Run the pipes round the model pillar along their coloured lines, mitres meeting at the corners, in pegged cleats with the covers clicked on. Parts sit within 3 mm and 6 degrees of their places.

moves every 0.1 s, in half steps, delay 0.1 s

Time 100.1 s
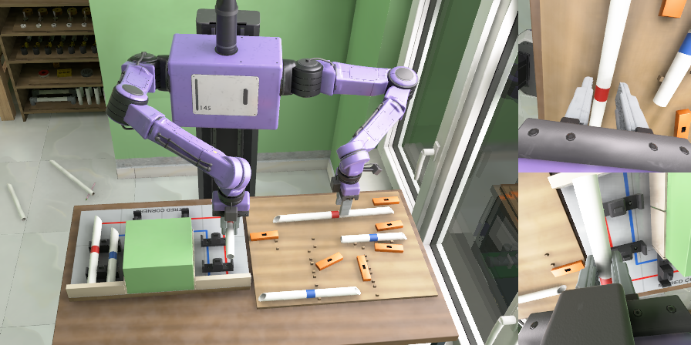C544 R491813512499600500400499492021e422742556 L575828554500600500514500401033e619763625

R487560499
R491536500
R496516500
hold
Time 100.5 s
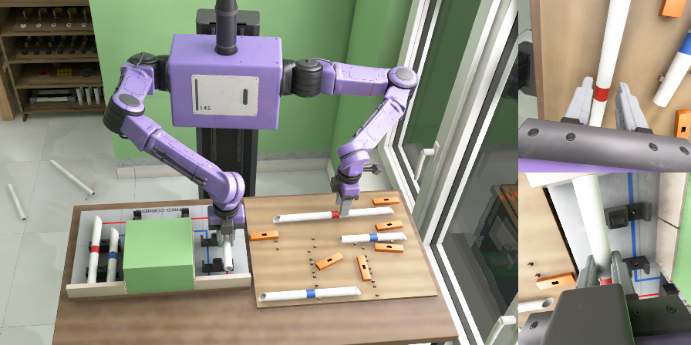C544 R489823512500600499401500489021e420745555 L575828554500600500514500401033e619763625

hold
hold
R500510500 L499516502
R502522501 L499532502
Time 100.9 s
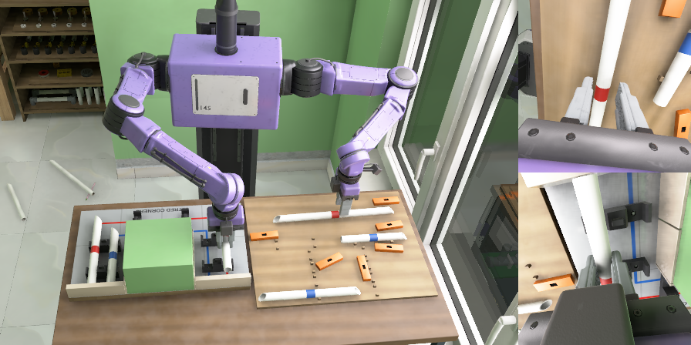C544 R489823512500600499401500489021e420745555 L575828554500600500514500401033e619763625

R501530503 L499544502
R501534503 L497544501
R502532501 L497532501
R500528500
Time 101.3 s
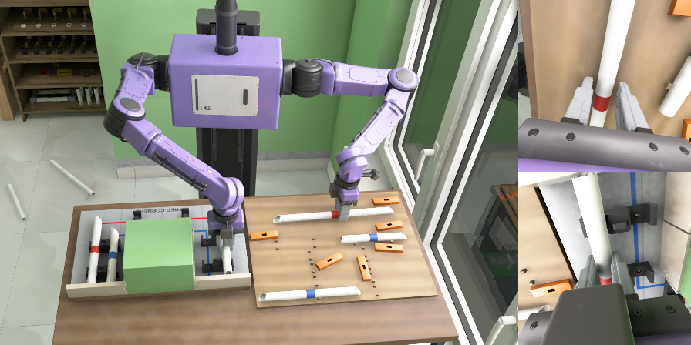C544 R489829512500600499401500490021e421748555 L575835554500600500514500401033e619763623

R500520496
R501514494
R501508494503500499500 L500500500
hold
